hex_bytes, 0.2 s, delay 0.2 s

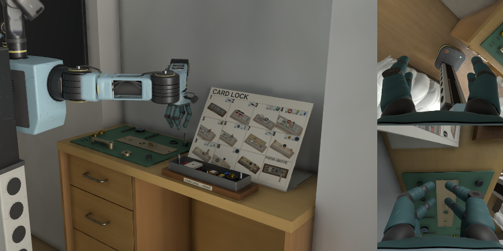R -38 491 1746, -2 100 1, -66 -1 -76, 18, tips 19 -17 131, 19 17 131, -19 17 131, -19 -16 131. L -719 356 1912, 0 100 0, 100 0 -8, 112, tips 19 66 131, 19 -66 131, -19 -66 131, -19 66 131. Base. Camera 613, 0 27 96, 100 0 0

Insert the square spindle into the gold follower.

79D7588688037F97FED6E800800800800800800800800800800800800800800800800800800000800800800800800800800800800800800800800800800
